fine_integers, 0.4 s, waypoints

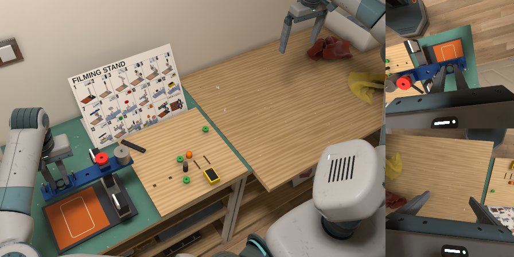R 682 -398 348, 0 0 -100, 0 100 0, 128. L 557 525 234, -1 0 -100, 2 100 0, 26. Camera -92 431 1123, 57 -30 -76, -44 -90 2
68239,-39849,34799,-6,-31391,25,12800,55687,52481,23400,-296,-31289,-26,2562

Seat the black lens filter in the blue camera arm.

68259,-39820,34793,24,-31391,35,12800,55657,52559,22564,-294,-31287,-25,13
